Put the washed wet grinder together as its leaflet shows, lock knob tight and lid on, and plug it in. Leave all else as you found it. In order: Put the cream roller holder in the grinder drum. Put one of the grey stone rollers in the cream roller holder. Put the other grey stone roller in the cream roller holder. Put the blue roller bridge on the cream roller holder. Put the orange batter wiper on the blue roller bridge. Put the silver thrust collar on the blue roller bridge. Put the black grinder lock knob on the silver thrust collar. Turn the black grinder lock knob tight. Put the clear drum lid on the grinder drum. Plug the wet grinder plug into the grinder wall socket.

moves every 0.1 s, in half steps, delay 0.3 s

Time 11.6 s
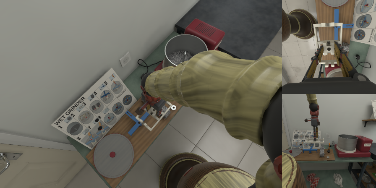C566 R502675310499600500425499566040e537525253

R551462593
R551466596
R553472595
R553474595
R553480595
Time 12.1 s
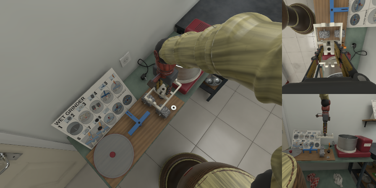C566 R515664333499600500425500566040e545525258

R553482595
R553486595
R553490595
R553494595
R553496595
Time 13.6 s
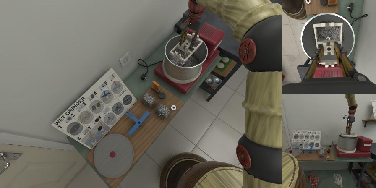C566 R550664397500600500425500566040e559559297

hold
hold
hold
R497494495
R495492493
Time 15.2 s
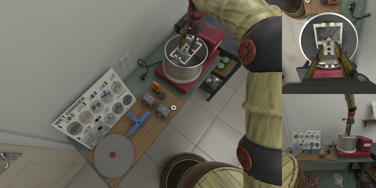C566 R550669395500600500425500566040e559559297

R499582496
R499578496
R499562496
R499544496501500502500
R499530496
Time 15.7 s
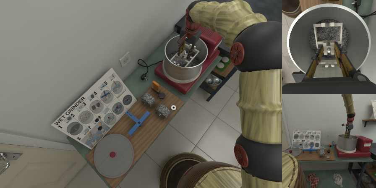C566 R550686395500600500425500566040e558565301

R501522494
R499510496
hold
hold
hold
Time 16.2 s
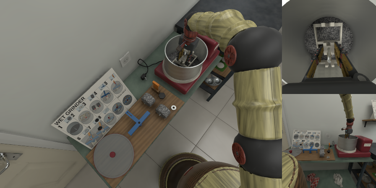C566 R550696395499600501425499566040e558571304

R499496496500500500540
R499496496500500500540
R499496496500500500540
R499496496500500500540
R500496497500500500540
R502496499500500500540
R500496497500500500539
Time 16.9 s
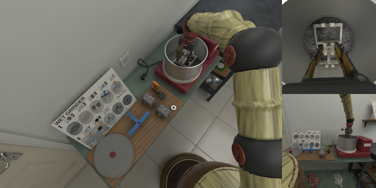C566 R550696395500600501425499566048e558571304

R500496497
hold
hold
hold
hold
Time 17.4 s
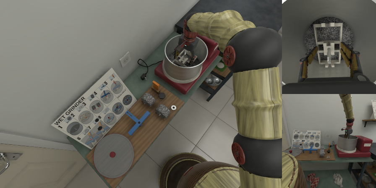C566 R550697395500600500425500566087e558572305

R500488497
R499476496
R499458496
R499442496
R499430498
R500426497
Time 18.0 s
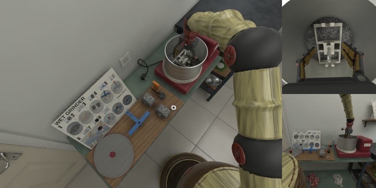C566 R550695395500600500425500566100e558571304

R500428497
R500426497
R496428491
R490428475
R479440449
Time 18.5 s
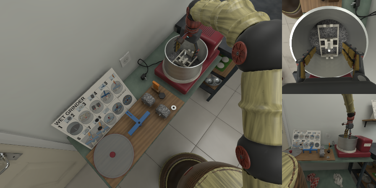C566 R550679395500600501425499566100e558563300

R465456419
R454478397
R450494388
R451506390
R453516391
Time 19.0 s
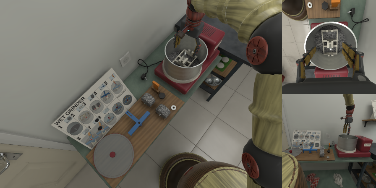C566 R546665387500600501425499566100e557550290

R452522394
R453526396
R453532396
R456540396
R457548401
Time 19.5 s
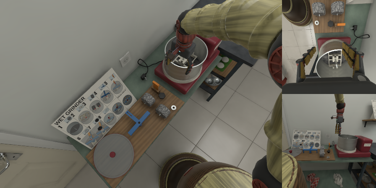C566 R535666362500600501425499566100e552536275

R460556406
R462566412
R466576421
R472584436
R481588452
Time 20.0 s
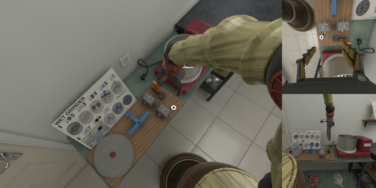C566 R522679335500600501425499566100e545532267

R489576471498498501500
R497554485
R499528496
R500510497
hold
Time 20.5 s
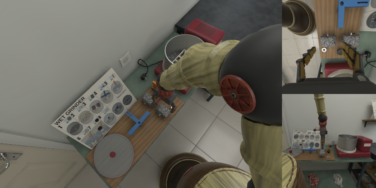C566 R515700321500600500425500566100e536539273

hold
hold
hold
hold
hold
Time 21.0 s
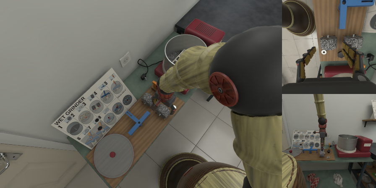C566 R515704321500600500424500566100e535542275

R503498500
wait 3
R502506496
R501518494
R500536493
R500548493
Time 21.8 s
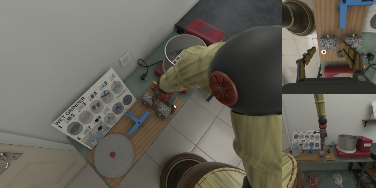C566 R515704321500600500424500565100e535542275

R500554493502502499500
R501552494
R500538500
R502524499
R502510499
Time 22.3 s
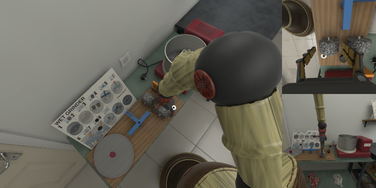C566 R515715320501600500425500566100e532549280

R502502496
hold
hold
hold
R500496500500500500460
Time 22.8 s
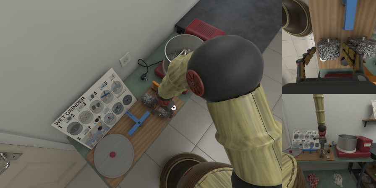C566 R515721320500600500425500566100e531554284

R500496500500500500460
R502496499500500500460
hold
hold
R500498497501500502460
R500498497501500502462
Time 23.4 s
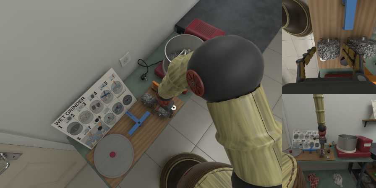C566 R515720320501600500425500566100e531554284

hold
hold
hold
hold
hold
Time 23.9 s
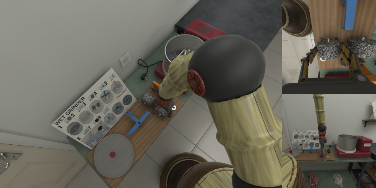C566 R515720320500600501425499566083e531553284

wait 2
R500484497
R502466499
R501434502
R502406506500500500500
R506384513
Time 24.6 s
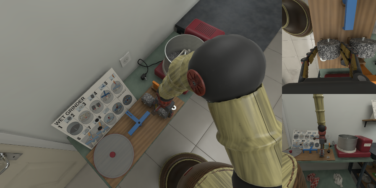C566 R515720319500600500425500566083e531553283

R511378519
R516378533
R521386544
R526392558
R531398564
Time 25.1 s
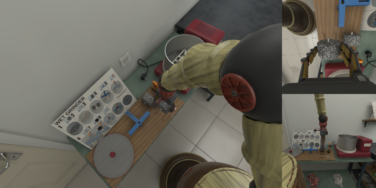C566 R516699322500600501425499566083e538539272

R535406573
R539416580
R544426586
R546434590
R547442594
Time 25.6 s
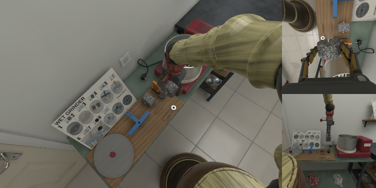C566 R524672337500600500425500566083e547530265

R548448596
R549458597
R550466599
R552474601
R550480602
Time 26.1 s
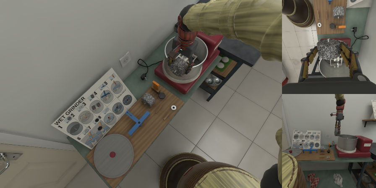C566 R536659361500600499425500566083e553533272

R552490601
R552498601
R550510599
R547524591
R535550566
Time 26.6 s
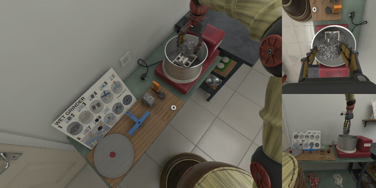C566 R549656387500600499425500566083e559546287

R519572538
R505584511
R499578498
R498558494503500500500
R498538494
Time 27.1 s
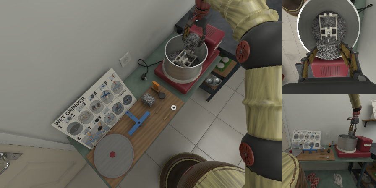C566 R559669405500600499425500566083e563568303

R499512496
R499498496
hold
hold
hold
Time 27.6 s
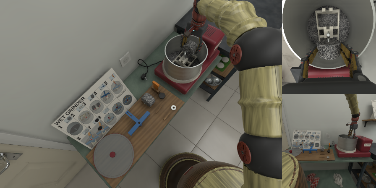C566 R559682405500600500425500566083e563574306

hold
hold
R498490494
hold
R498490494
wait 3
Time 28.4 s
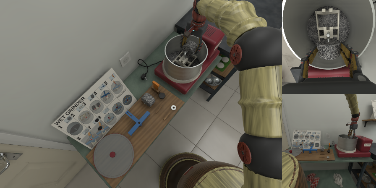C566 R558682405500600501425500566083e563573306

R500492497
R500496497
R502500496
R502502496
R502502496
R500502497
R500502497
R499502496
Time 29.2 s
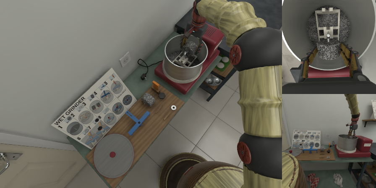C566 R559684405500600500425500566083e563574306

R499500496
R499500496
R499498496
hold
hold
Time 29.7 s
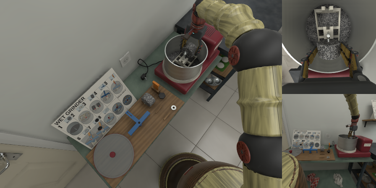C566 R559686405500600500425500566083e563575307

hold
R500490497
hold
R500496497
R499504496
R499518496
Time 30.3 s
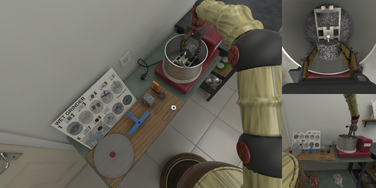C566 R559687405500600500425500566083e563576307

R499530496
R499534496
R500530497
R500520497
R500512497
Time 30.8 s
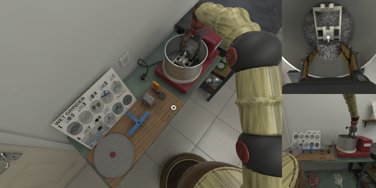C566 R559692405500600500425500566083e563579308

R499506496
hold
hold
R499498496501500502517
hold
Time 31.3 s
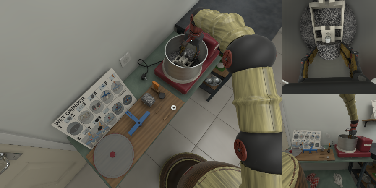C566 R559699405500600501425500566083e563582309

hold
hold
hold
hold
hold
